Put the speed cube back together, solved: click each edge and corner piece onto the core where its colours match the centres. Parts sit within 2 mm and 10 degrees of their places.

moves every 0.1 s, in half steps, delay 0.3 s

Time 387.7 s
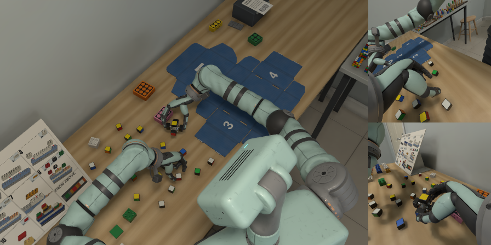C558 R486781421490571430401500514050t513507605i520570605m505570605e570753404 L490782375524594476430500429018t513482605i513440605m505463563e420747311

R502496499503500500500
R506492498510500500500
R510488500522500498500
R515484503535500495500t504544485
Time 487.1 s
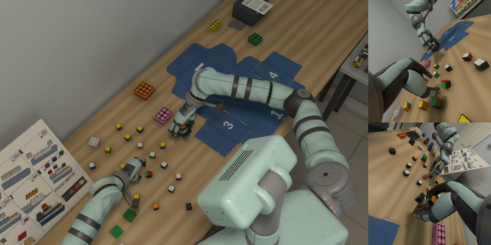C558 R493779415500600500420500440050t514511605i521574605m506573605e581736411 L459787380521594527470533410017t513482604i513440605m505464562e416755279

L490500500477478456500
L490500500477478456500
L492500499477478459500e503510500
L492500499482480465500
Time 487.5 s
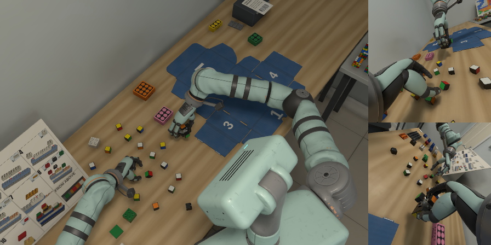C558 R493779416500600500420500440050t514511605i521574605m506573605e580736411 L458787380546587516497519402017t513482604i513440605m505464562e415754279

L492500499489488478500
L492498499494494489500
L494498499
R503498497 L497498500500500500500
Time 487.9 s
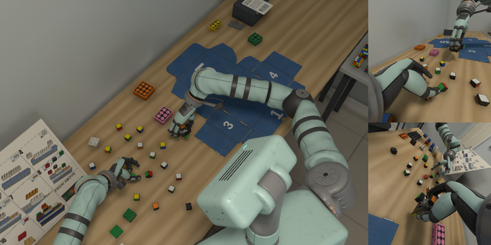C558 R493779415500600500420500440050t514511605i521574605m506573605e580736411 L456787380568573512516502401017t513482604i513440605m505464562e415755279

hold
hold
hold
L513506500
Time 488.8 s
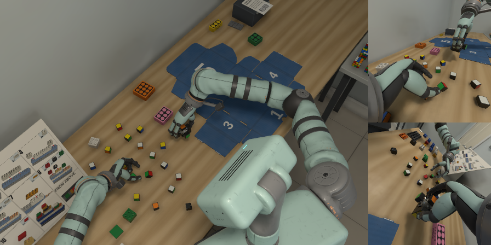C558 R493779415500600500420500440050t514511605i521574605m506573605e580736411 L457789380570571512517500401017t513482604i513440605m505464562e416757279

R486514509498498501500 L507514499t500495500i500504500
R475530517497496505500t504536488i499481498m498479495 L504506499t500495500
R474544521496496508500t501513498i500493500m499492499 Lt500495500i500504500
R477548519498498507500t500499500i500501500m501500500 Lt500496500i500504500
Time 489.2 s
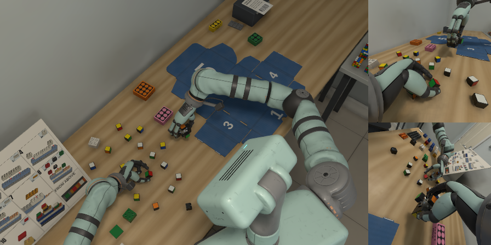C558 R493779416500600500420500440050t514511605i521574605m506573605e580737411 L463796381570571511516500401017t513481604i513440605m505464562e419762281

R486538511t499499500i500501500m501501500 L502494499t500496500i500504500
R497522503501498502500t499499500i500502500m501502500 L504488499501500504500t500496500i500504500
R502508499t500499500i500503500m500503500 L510470500504504512500t500499500i500501500
R502498496t500496499i500506500m500506500 L515456503506506521500t500495499i501504499m500500499
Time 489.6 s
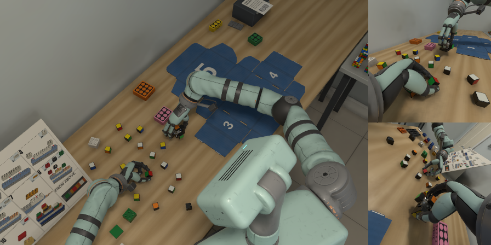C558 R487789420496600497422495438053t515509604i521574605m506574606e572743408 L463797381570571511516500401009t513475605i513444605m505464562e419762281

R502480499t499488499i499511500m499511500 L523456507510510531500t500491497i501508497m500500497
R502464499500502500500t499489500 L530464509514514540500t501490497i502510497
R502448499500512500500t499493500m499505499 L533474509517514546500t501490497i501509497m500500497
R502440499500526500500i500499500m499499499 L535482508519516549500t501490497i501510497m500500497
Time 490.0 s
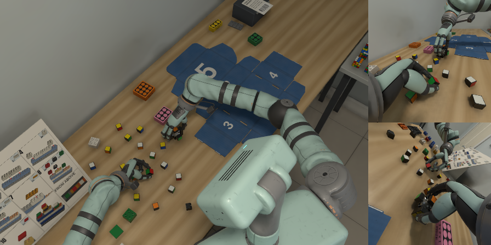C558 R486792420495600497422494437059t514507604i521578606m507577606e571744407 L465792382564576512514504401007t513474605i513446605m505463562e418759283

R503452497499544498500t499501500i500497500m500497499 L542486510520516553500
R502472496499558498500i500496500m500496500 L544490510520516559500m500500497
R500488497499564498500i500496500e535474508 L546492512519514562500
R500496497499564498500 L546494512518514563500
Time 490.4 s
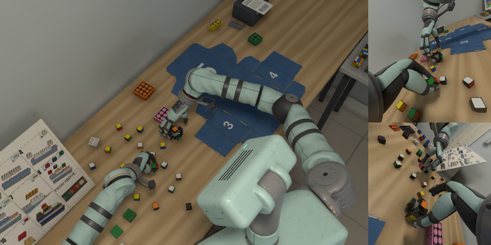C558 R486782421495600498416495445077t513497604i520586605m505585605e574740410 L470787384536592517499519402005t513473604i513446605m506463559e418758289

R500496497499564498500 L546498512516514561500t501490497m500500498
R500496497500566497500 L546502512514514561500
R500496497500566497500 L546506512512514562500
R500498497499566498500 L542510510511516564500m500499498
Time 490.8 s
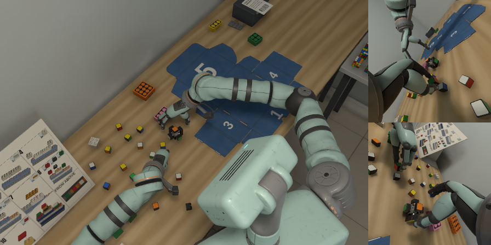C558 R486779420496600499401496489072t513497604i520581605m505582605e582734412 L479786388494595529477527407005t513473604i513447605m506463556e424762301

R499496496499566498500 L540514508509518562500
R499500496499566498500 L539516510508518561500
R499512498499560498500 L532522508508516551500
R499528498500550497500 L525530505506512539500
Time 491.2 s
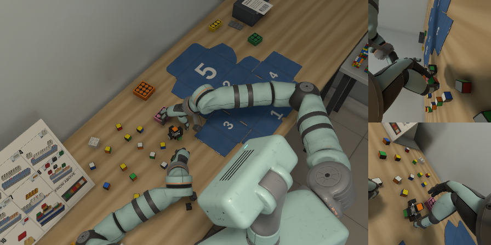C558 R486779420498600500408498539072t512497604i520581605m505582605e583729412 L487787391455579541455519413005t513473604i513447605m506463554e434766314

R499542496500532497500 L515532503505508525500e515500516
R500550497500516500500t500504500i500497500m500497500 L509530498502504512500t501492498i501508498e506500508
R500540497500506500500t500510500i500491500m500491500 L508522494t500497499i500503499
R500524497t500514500i500488500m500488500 L509514492t500501500i500499500
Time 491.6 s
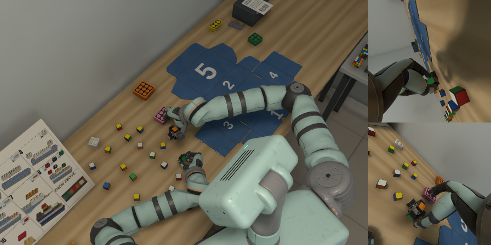C558 R486782420500600500434500575072t512497604i520581605m505582605e576730412 L494792394433554551440503420006t513473604i513447605m506462553e442767321

Rt500513500i500488500m500488500 L505506493500500500500t500501500i500499500
R500500497t500502500i500499500m500498500 L502498496t500502500i500498500
Rt501518499i499493500m500494499 L505482493t500502500i500498500
R500496497t503535493i498485499m499486497 L507464489497502500500t500507500i500495500m500500501
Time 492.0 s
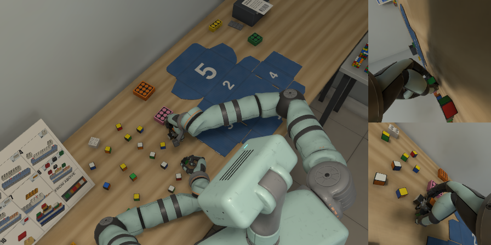C558 R486791420500600500439500580056t512505604i520573605m505574605e574736410 L496797393432550553439500421007t512474604i513446605m506462553e444768322

R502488499t505546485i498477497m499479495 L495454481487504497500m500501505
R502476496i498477496m499479494 L476454473475508495500i500497500m500502506e461468496
R501466479500492500500t504545483i499474495m500476493 L449460466464512491500m500501506e432446486
R498464460500484500500 L427468458456516487500m500500505
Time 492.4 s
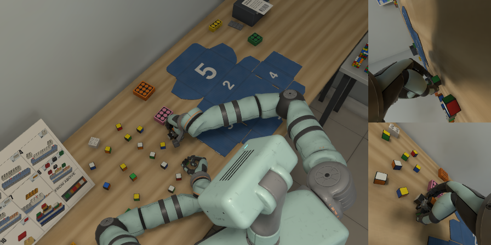C558 R486792420500600500439500579051t512508605i520572605m505572605e574736410 L497794392432550553438499421011t512477605i513443605m506462553e445769322

R497478433500472500500 L415476453455518477500
R499492416500464500500 L414482454462516469500
R500498433500474500500 L430490462473512470500
R501500460499488498500 L450494474484508474500
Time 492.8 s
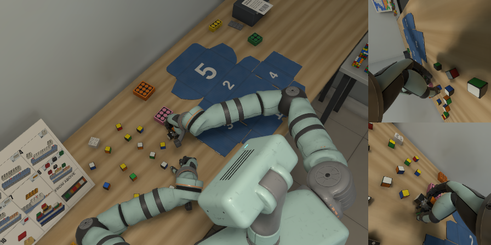C558 R486786416500600500435500576050t513509605i521572605m506572605e575733411 L487787385440567544431484430017t512481604i513440605m506464560e431758318

R502500480499494498500 L474496487493504485500m499500501
R501498492t505543484i497476495m498477494 L492496496
R502496496498500501500 Lm500500501
Rt505542485i497476496m499478494
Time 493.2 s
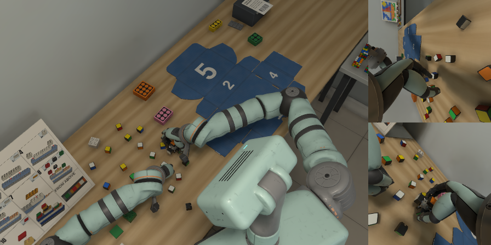C558 R486785402500600501422500562050t512509605i521571605m506572605e575734411 L472785376461586533421487441017t512481604i513440605m506464562e415745301

hold
R502498499
Rt505544485m499477494
Rt505544484
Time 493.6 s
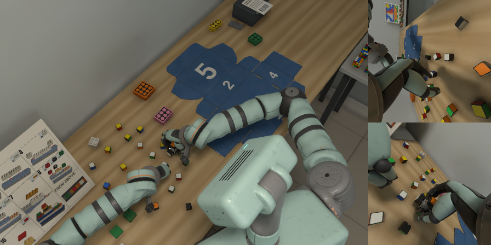C558 R485785401500600500421500561050t512509604i520571605m506572605e575734411 L471785376463587532420488441017t512481604i513440605m505464562e414744300

R505502496
R512510493500502500500
R520518486501504502500i499475495
R523520481
R523518481
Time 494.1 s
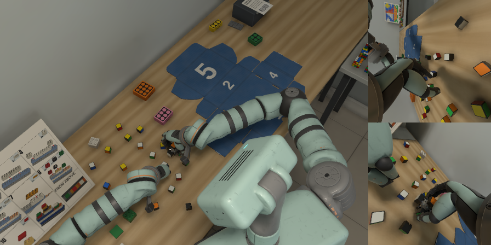C558 R486787401500600500421500561050t513509604i519571605m505572605e575734411 L471785376463587532420488441017t512481604i513440605m506464563e414744300

R520510484
R517504489501500502500
R512498493504500505500
R511496491510500512500t505543485i498476496m499478494
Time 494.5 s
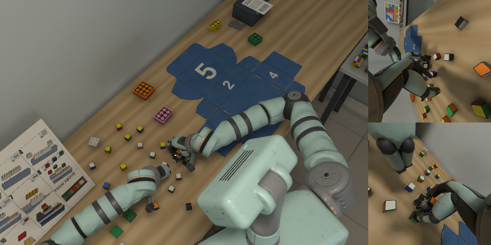C558 R491791397499600500422499563050t512509604i520571605m505572605e578738410 L471785376463587532420488441017t512481604i513440605m506464563e414744300

R514494489520500525500
R519492485529500536500
R520494484531500542500e548554479
R520496484531500542500e545552476
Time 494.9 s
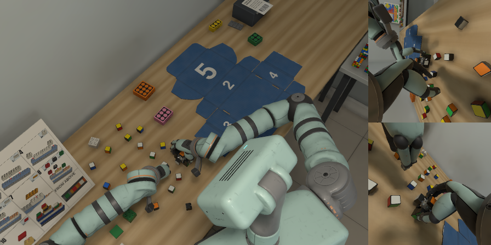C558 R493791396492599506422490562050t513509604i520571605m505572605e581740410 L471785376463587532420488441017t512481604i513440605m506464563e414744300

R520500484530500537500e541550474
R517506486523500528500e529540476
R511514488513500516500e516526485
R508518494t504544484i498474495m500477494 L507498496492502499500
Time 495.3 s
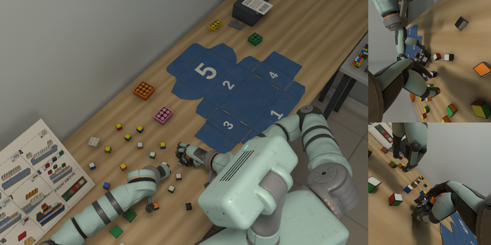C558 R496789393463589528431454556050t513509605i520571605m505572605e591750406 L471785376463587532420488441017t512481604i513440605m506464563e414744300

R505520496 L518496490482506500500
R503520497 L531494485471510496500
R503520500 L545496476457512491500
L554496471450516486500
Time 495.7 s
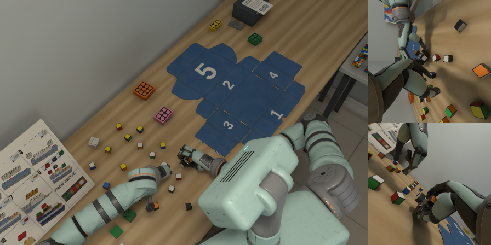C558 R498790391454581536437442551050t512512604i521574605m506575605e596756403 L472785375463588529419485443017t512481604i513440605m506464563e415743301

R501514502 L557496469452516479500
R500506503497500497500 L554496469454516473500
R495498504496500495500 L551496471458518464500
R491484508491500489500 L547498472464516462500
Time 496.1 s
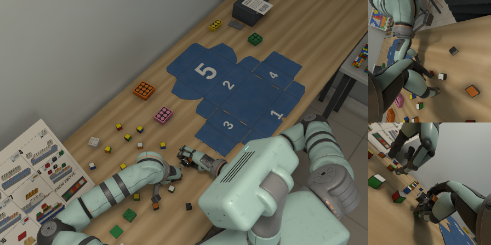C558 R498790391454581536437442551050t512515604i521576605m506577605e596757403 L483785368473596503412476458017t512481604i513440605m506464563e417737312

R486466511485500479500t505541484i497472496 L541498474470514463500
R481452515482500468500e460436533 L534498478478512469500
R478448518482498458500e447418536 L523498484488508482500
R472454526485494453500e439410529 L514500489494504492500
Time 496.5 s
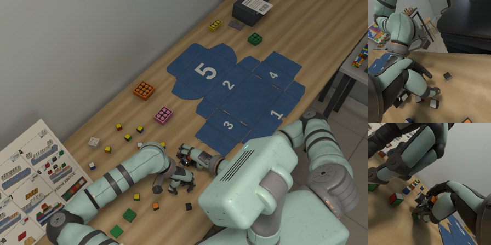C558 R497788393459586531433449554050t512512604i521574605m506574605e595755404 L494786361496597475404490475017t512481604i513440605m506464563e421740317

R465466536488490450500 L506498492
R458476550486482457500 L503498495
R450486562479474471500
R454494561476474489500
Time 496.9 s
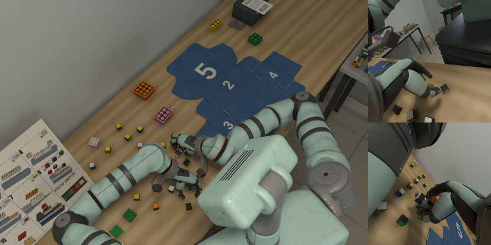C558 R492779398489597520420479556050t512512604i521574605m506574605e584739410 L499786358506594466402500481017t512481604i513440605m506464563e423744318

R468500547478480505500
R484502528488488510500
R496502511495496507500
R501500502
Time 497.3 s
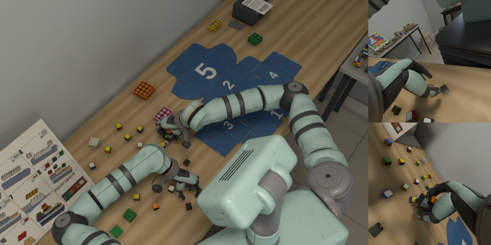C558 R482777410504600504409502542050t512512604i521574605m506574605e575728412 L499786358506594466402500481017t512481604i513440605m506464563e423744318

hold
R500498497501500502500
L502498499
hold
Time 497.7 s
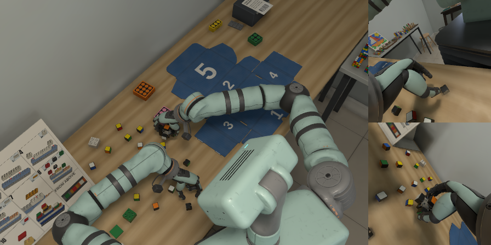C558 R480778413501600500408501539050t512512604i521574605m506574605e576730412 L499786358506594466402500481017t512481604i513440605m506464563e423744318

Rt502524495i499487499m499487498
Rt500501500i500499500m500499500
Rt500499500i500501500m500501500
Rt500499500i500502500m500502500
Rt500499500i500502500m500502500
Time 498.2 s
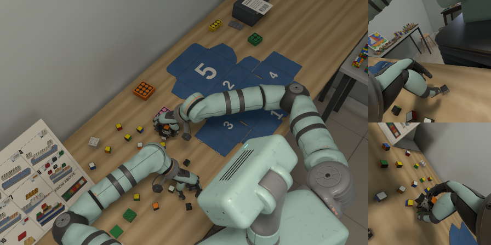C558 R480778413500600500408500539050t512511604i521574605m506574606e576730412 L499786358506594466402500481017t512481604i513440605m506464563e423744318

Rt502504500i499498500m499499500
Rt502515499i499493500m499493499
Rt503527495i498485500m499486498
Rt504536489i498480498m499480496
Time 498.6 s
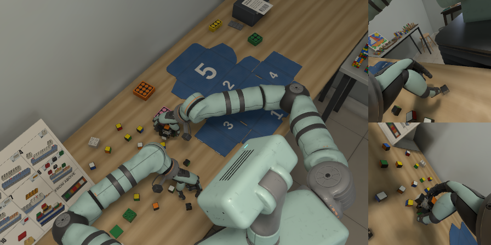C558 R480778413500600500408500539056t511508604i521576605m506577606e576730412 L499786358506594466402500481017t512481604i513440605m506464563e423744318

Rt500487501i500502500m500501501
Ri501508500
Rt498472505
hold
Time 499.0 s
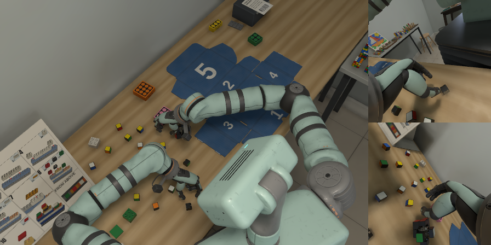C558 R480778413500600500408500539019t514532601i519562605m505564604e576730412 L499786358506594466402500481017t512481604i513440605m506464563e423744318

hold
hold
hold
hold
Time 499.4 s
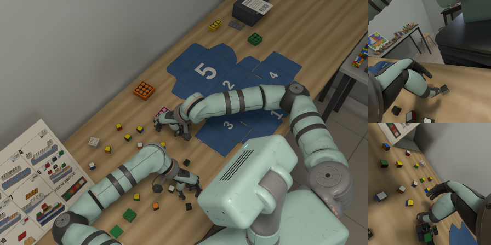C558 R480778413500600500408500539048t513510605i520570605m505571606e576730412 L499786358506594466402500481017t512481604i513440605m506464563e423744318

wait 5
R507498505500488500500t500495500i500506500m500505499 L488496517503492500500
R512498511500476500500t500490500i500511500m500510499 L472496541507484502500
R520496518500462500500t500490500m500509500 L457496564511478504500
R525496524500452500500m500506500 L445496581515472506500
R524498527500448500500 L441496589518470506500
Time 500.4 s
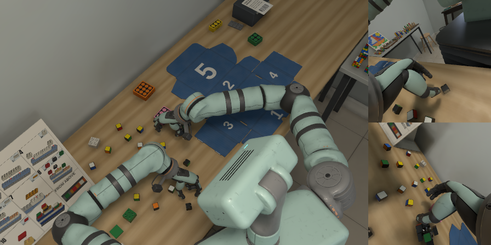C558 R481778413500600500406500535052t513507605i520571605m505572606e577730412 L498785360507594467402500478017t512481604i513440605m506464563e423744318

R524498527500446500500 L440496590516470507500
R523496525500446500500 L437496590516468510500
R523496525500446500500 L440496590516468510500
R522496524500450500500 L441496589516468510500
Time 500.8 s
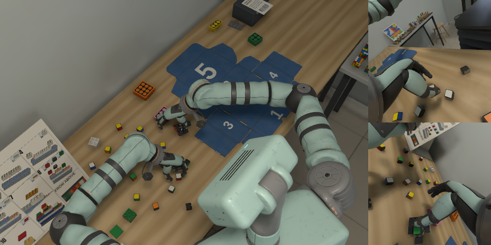C558 R485778419500600500400500502071t513497605i520581605m505581605e581731412 L487785377509597478408500460017t512481604i513440605m506464563e422742317

R519496520500458500500 L440496590517468512500
R517496515500472500500 L440496590516468513500
R512498508502486499500 L441498589514468514500
R507498505 L449496583513472513500
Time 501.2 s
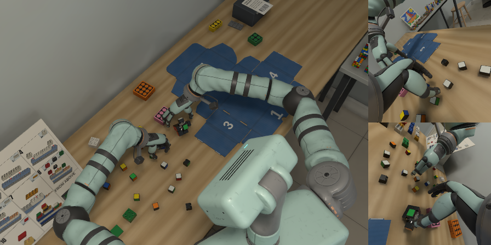C558 R490778425500600500407500463072t513497604i520581605m505581605e579734411 L473785398506599491421499439017t512481604i513440605m506464563e425741321

R505496503 L454496571512476511500
L468496547508484509500
L485496525504492505500
L495498509
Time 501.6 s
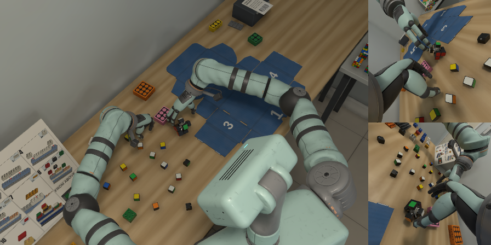C558 R493778428500600500413500450072t513497604i520581605m505581605e577734411 L460785418499600501436500423017t512481604i513440605m506464563e431739329

L497496503
hold
L502496499
hold
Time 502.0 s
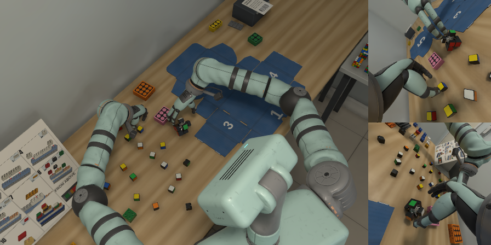C558 R493778428501600500413501450072t513497604i520581605m505581605e578734411 L455786425495600503442500418017t512481604i513440605m506464563e435738333

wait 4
R499496496
hold
hold
hold
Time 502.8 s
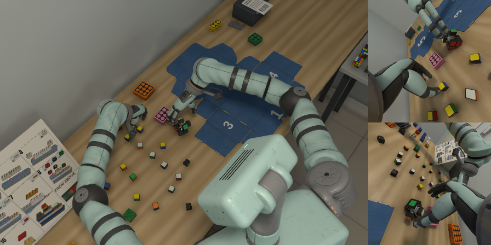C558 R493778428501600500413501451072t513497604i520581605m505581605e578734411 L454786426495600504442500418017t512481604i513440605m506464563e435738334

R500512497
R500526497
R500536497500502503500
R500542497
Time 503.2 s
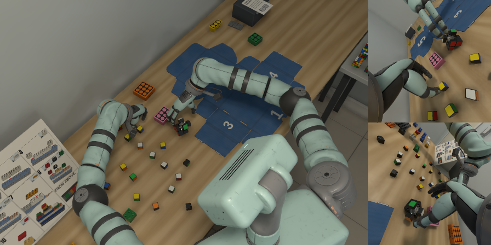C558 R493778428501600500413501450072t513497604i520581605m505581605e577734411 L454785426495600504442500418017t512481604i513440605m506464563e435738334

R500538497
R502528496t500503500i500497500m500497500
R500518497t500508500i500491500m500491500
R500512497t500512500i500487500m500488500
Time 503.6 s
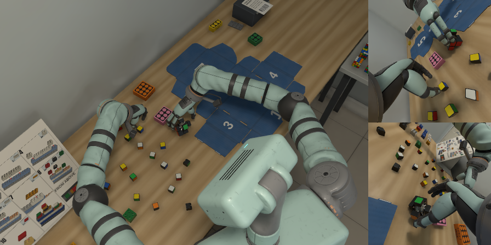C558 R492788428500600500413499451072t513497604i520581605m505581605e577739410 L454786426495600503442500418017t512481604i513440605m506464563e435738334

Rt500511500i500488500m500488500
Rt500511500i500495500m500493500
Rt500509500i499496500m500497500
Rt502530495i499486498m500488497
